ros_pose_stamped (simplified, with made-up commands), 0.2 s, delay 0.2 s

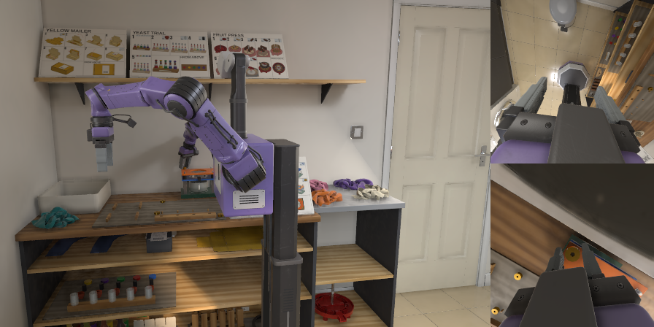R 233 -891 1016, 22 -26 -94, -76 -65 0, 37. L 498 97 1208, 0 0 -100, 0 -100 0, 94. Base. Camera 273 1319 1417, -18 -97 -17, -98 18 0
right_pose: {position: {x: 0.2329, y: -0.8908, z: 1.0156}, orientation: {x: 0.895, y: -0.411, z: 0.157, w: 0.072}}
right_gripper: {position: 0.0369}
left_pose: {position: {x: 0.4982, y: 0.0971, z: 1.2077}, orientation: {x: -1.000, y: 0.000, z: 0.000, w: 0.000}}
left_gripper: {position: 0.0940}
base: {forward: 0.0000, left: 0.0000, turn_left: 0.000}

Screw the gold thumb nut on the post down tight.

right_pose: {position: {x: 0.2330, y: -0.8906, z: 1.0153}, orientation: {x: 0.838, y: -0.518, z: 0.147, w: 0.091}}
right_gripper: {position: 0.0209}
left_pose: {position: {x: 0.4987, y: 0.0974, z: 1.2075}, orientation: {x: -1.000, y: 0.000, z: 0.000, w: 0.000}}
